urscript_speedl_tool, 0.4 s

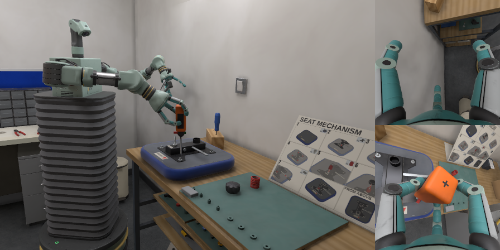R -17 231 1070, 80 59 7, 12 -3 -99, 44, tips 0 -38 147, 23 15 145, -23 12 145. L -88 213 1822, 48 81 -34, -57 -1 -82, 142, tips 0 82 147, 71 -41 147, -71 -41 147. Base. Camera 479, 1 24 97, 100 -3 0

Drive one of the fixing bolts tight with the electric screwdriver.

speedl(in_tool([-0.014, 0.001, 0.013, -0.01, -0.03, -0.02]), a=5) # right
rq_move(203) # right
set_thumb([0.000, 0.000, 0.000]) # right
set_index([0.000, 0.000, 0.000]) # right
set_middle([0.000, 0.000, 0.000]) # right
speedl(in_tool([0.000, 0.000, 0.000, 0.00, 0.00, 0.00]), a=5) # left
rq_move(0) # left
set_thumb([0.000, 0.000, 0.000]) # left
set_index([0.000, 0.000, 0.000]) # left
set_middle([0.000, 0.000, 0.000]) # left
set_base([0.000, 0.000, 0.000])
